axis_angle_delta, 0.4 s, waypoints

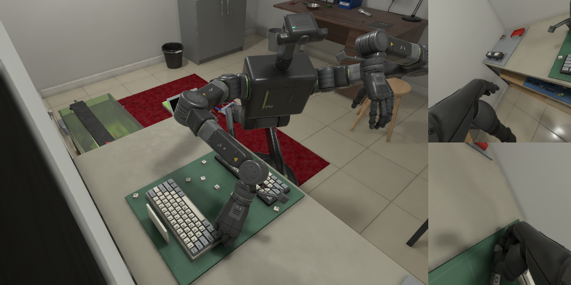R 692 -312 10, -12 -19 -97, 86 -51 0, 4, tips 17 33 106, 18 59 108, 7 44 74, -10 40 66, -21 39 60. L 458 172 243, 0 0 -100, -100 0 0, 96, tips 15 12 123, 21 -106 124, 4 -106 125, -13 -107 122, -28 -104 102. Base. Camera 1112 -401 754, -75 9 -65, 13 99 -2

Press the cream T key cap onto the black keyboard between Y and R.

right position: -1.4 0.8 2.2; rotation: 0.03 -0.02 1.00 10.3; gripper: 0.1; thumb: 0.0 0.2 -0.1; index: 0.0 -0.3 -0.1; middle: 0.0 0.0 -0.5; ring: 0.0 0.0 -0.4; little: 0.0 0.0 -0.3
left position: 0.1 0.0 0.0
base: 0.0 0.0 0.0
